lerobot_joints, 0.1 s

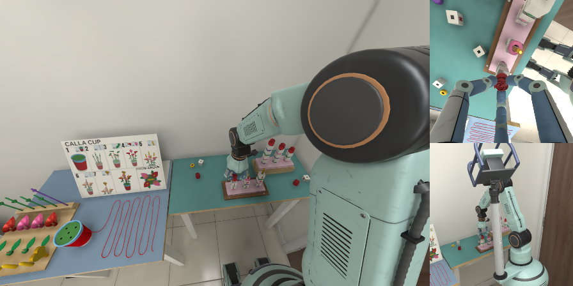R joints -8 16 120 -2 37 -161, 390 60 938, 0 0 -100, -99 15 0, 19, tips 0 -17 146, 16 9 146, -16 9 146. Torso joints 272. Base. Camera 53 199 1523, 69 -9 -72, -13 -99 0
{"j1.pos": -8.5, "j2.pos": 15.7, "j3.pos": 119.7, "j4.pos": -2.1, "j5.pos": 36.7, "j6.pos": -161.1, "grip.pos": 14, "thumb_x.pos": 0.0, "thumb_y.pos": -17.1, "thumb_z.pos": 146.2, "index_x.pos": 15.5, "index_y.pos": 8.9, "index_z.pos": 146.2, "middle_x.pos": -15.8, "middle_y.pos": 9.0, "middle_z.pos": 146.2, "t1.pos": 272.0, "forward.pos": 0.0, "left.pos": 0.0, "turn_left.pos": 0.0}

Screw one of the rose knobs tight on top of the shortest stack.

{"j1.pos": -8.4, "j2.pos": 16.9, "j3.pos": 120.1, "j4.pos": -2.2, "j5.pos": 35.1, "j6.pos": -161.0, "grip.pos": 3, "thumb_x.pos": 0.0, "thumb_y.pos": -12.5, "thumb_z.pos": 144.4, "index_x.pos": 9.2, "index_y.pos": 5.4, "index_z.pos": 143.3, "middle_x.pos": -9.5, "middle_y.pos": 5.4, "middle_z.pos": 143.3, "t1.pos": 272.0, "forward.pos": -0.2, "left.pos": -0.2, "turn_left.pos": 0.0}
